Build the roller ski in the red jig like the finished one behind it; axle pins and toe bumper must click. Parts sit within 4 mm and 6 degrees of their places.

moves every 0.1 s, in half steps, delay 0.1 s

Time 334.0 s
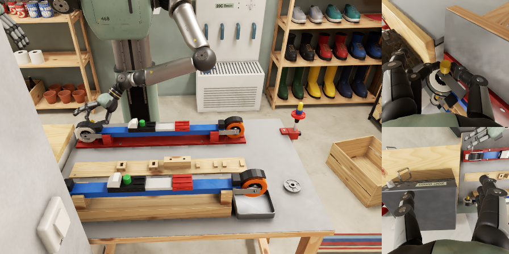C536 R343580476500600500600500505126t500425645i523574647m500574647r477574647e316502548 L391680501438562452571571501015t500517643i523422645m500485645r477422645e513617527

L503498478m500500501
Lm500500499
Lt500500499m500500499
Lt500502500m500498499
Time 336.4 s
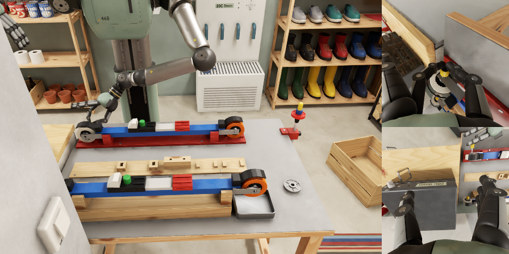C536 R343580477500600500600500504126t500425645i523574647m500574647r477574647e316502548 L391680504438563453571571501000t500509645i523397629m500492648r477397629e513618528

L508496442t500472482i500504504m500544467r500504504e498484484
L504498444t500464471i500506505m500551448r500506505
L503498464t500465472i500506505m500550449r500506505
Lt500466473i500506505m500550450r500506505
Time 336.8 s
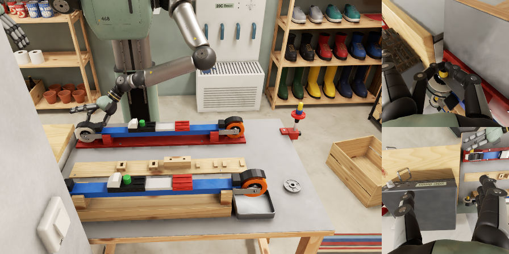C536 R343580476499600501600500505126t500425645i523574647m500574647r477574647e317503547 L391680498438563454571571501000t500505643i523403634m500495646r477403634e513616526

Lt500467474i500506505r500506505
Li500507505r500507505
L503496480t500467475i500505503m500549451
L502496496t500478485i500499499m500538469r500499499
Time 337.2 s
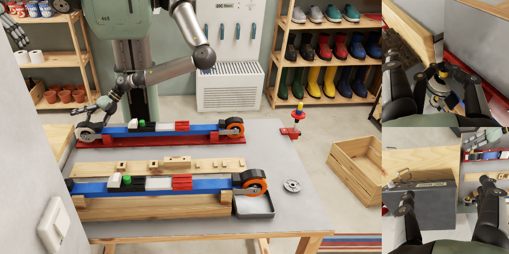C536 R343580477500600500600500505126t500425645i523574647m500574647r477574647e317503547 L391680498438563453571571501000t500505643i523411640m500495646r477410640e513616526

L502492516t500502498i500491493m500508493r500492494
L511480534t500520502i500489492m500482500r500488490
L521462549t500508502i500490492m500495501r500491493
L523438545m500494502r500494495e528476501
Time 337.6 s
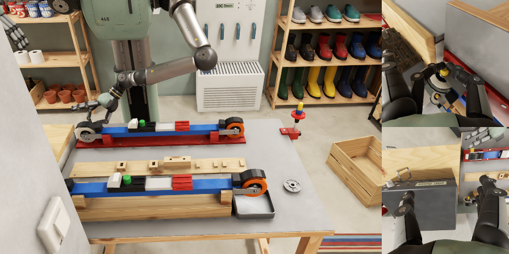C536 R343580476500600501600500505126t500425645i523574647m500574647r477574647e317503547 L394676503438562452571571502011t500516644i523400631m500487645r477401632e516616528

L519418535t500502501m500497501r500497497e524466491
L515414524t500505501i500498498m500493501e520464489
L513414522t500509500m500490500r500498498e514466486
L511428518t500511500i500497497m500488500r500498498e507466482
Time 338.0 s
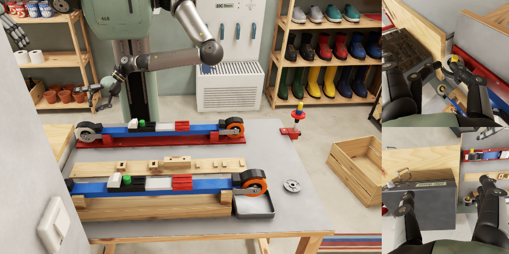C536 R343580476500600500600500505126t500425645i523574647m500574647r477574647e316502548 L397657510438562452570571501020t500520645i523400631m500482647r477401632e520609526

L510446516t500512500m500488500
L506470510t500512500m500488500
L502488506t500512500m500488500
Lt500510500m500491500r500497498
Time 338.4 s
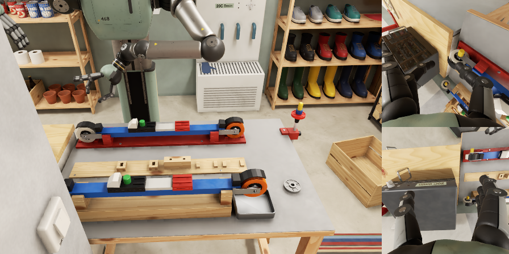C536 R343580476500600500600500505126t500425645i523574647m500574647r477574647e316502548 L398650511438562452570571502048t500533645i523399631m500467647r477402633e520605524

hold
Lr500496496
hold
L502500502
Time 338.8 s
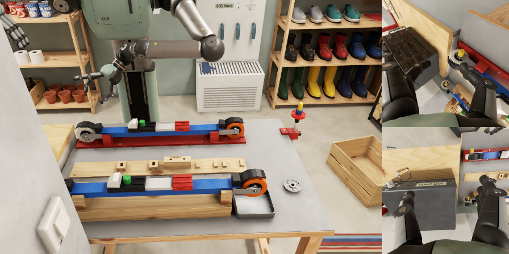C536 R343580476500600500600500505126t500425645i523574647m500574647r477574647e316502548 L398650511438562452570571502059t500539645i523399631m500462647r477399630e520605524

hold
hold
hold
hold
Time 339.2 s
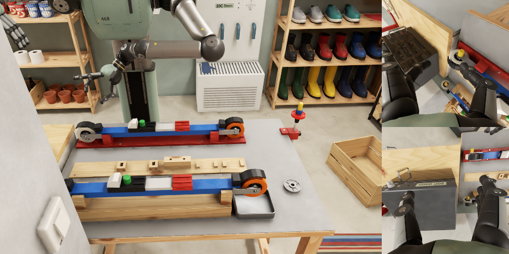C536 R343580476500600500600500505126t500425645i523574647m500574647r477574647e316502548 L398650511438562452570571502060t500539645i523399631m500462647r477398629e520605524

hold
hold
hold
hold
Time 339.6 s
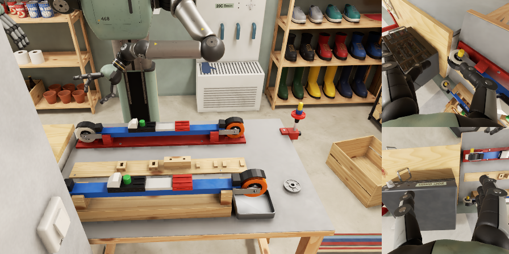C536 R343580476500600500600500505126t500425645i523574647m500574647r477574647e316502548 L398650511438562452570571502060t500539645i523399631m500462647r477397629e520605524

done
